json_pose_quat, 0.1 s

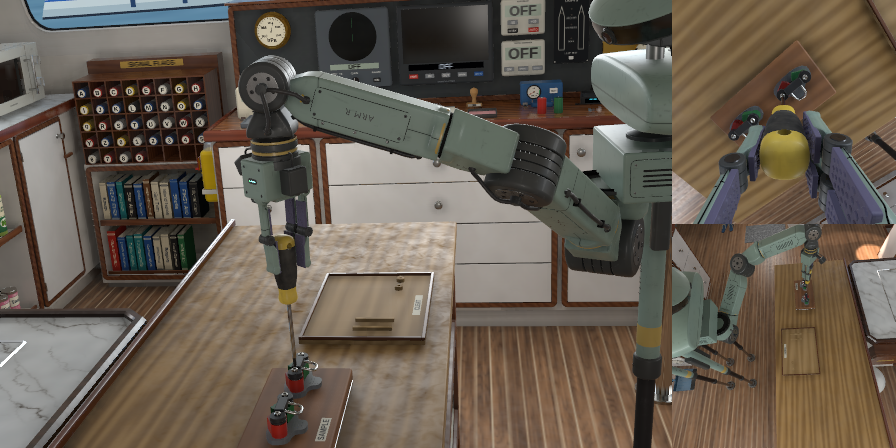R 733 238 248, 0 0 -100, -72 -69 0, 31. Base. Camera 584 1419 685, 6 -95 -31, -100 -4 -7
{"arm": {"position": [0.733, 0.238, 0.248], "rotation": [0.001, -0.919, 0.394, 0.003], "gripper": 0.031}, "base": [0.000, 0.000, 0.000]}

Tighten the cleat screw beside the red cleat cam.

{"arm": {"position": [0.733, 0.237, 0.248], "rotation": [0.001, -0.989, 0.147, 0.003], "gripper": 0.000}}
